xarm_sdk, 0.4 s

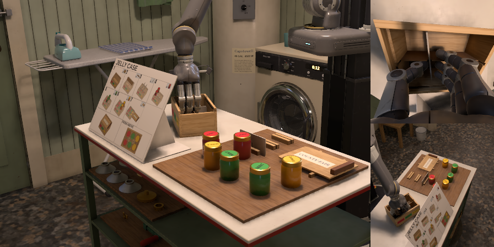R 614 -31 73, 2 11 -99, 13 99 11, 15, tips 0 -22 176, 30 17 178, 0 17 178, -30 17 178. Base. Camera 1110 1615 610, -27 -91 -33, -95 29 -4
arm.set_servo_cartesian([613.8, -30.8, 73.0, 173.5, 0.1, 172.8])
arm.set_gripper_position(83)
arm.move_thumb(0.0, -21.6, 175.6)
arm.move_index(30.3, 16.8, 178.1)
arm.move_middle(0.0, 16.6, 177.8)
arm.move_ring(-30.3, 17.0, 178.2)
base.move(0.0, 0.0, 0.0)

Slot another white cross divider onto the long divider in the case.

arm.set_servo_cartesian([613.5, -30.7, 115.3, 173.3, 0.1, 172.8])
arm.set_gripper_position(75)
arm.move_thumb(0.0, -20.4, 175.6)
arm.move_index(30.3, 17.0, 178.0)
arm.move_middle(0.0, 16.2, 177.8)
arm.move_ring(-30.3, 17.5, 178.2)
base.move(0.2, 0.0, 0.0)
